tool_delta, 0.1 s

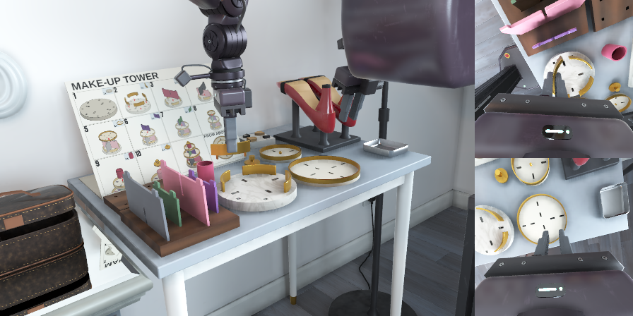R 252 237 986, -15 94 31, 90 0 44, 20. L -27 248 822, 0 100 -1, -17 0 98, 4. Base. Camera 389, -2 32 95, 100 6 0

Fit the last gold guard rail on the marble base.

R500500500 L471490538499500531496 B500500500
